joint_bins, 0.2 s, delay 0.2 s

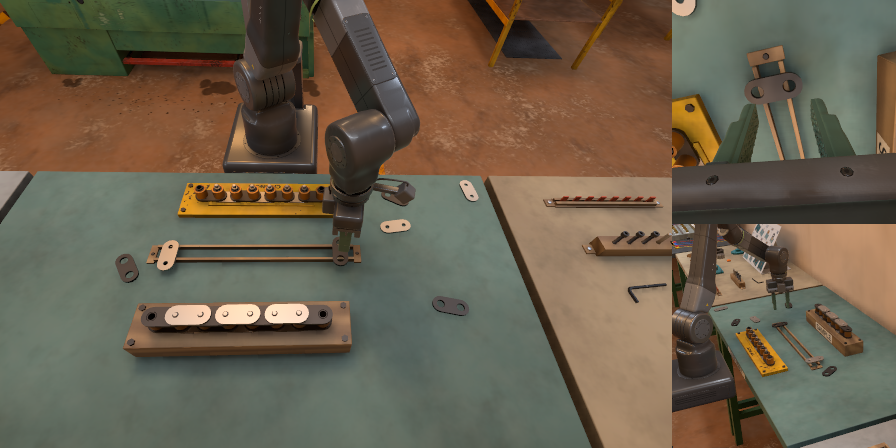R joints -33 31 93 0 56 -50, 470 191 99, 0 0 -100, 99 -12 0, 45. Torso joints 441. Base. Camera 837 140 626, -60 5 -80, 2 100 5

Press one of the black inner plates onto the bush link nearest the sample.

120 144 99 130 141 138 105 128 128 128 128
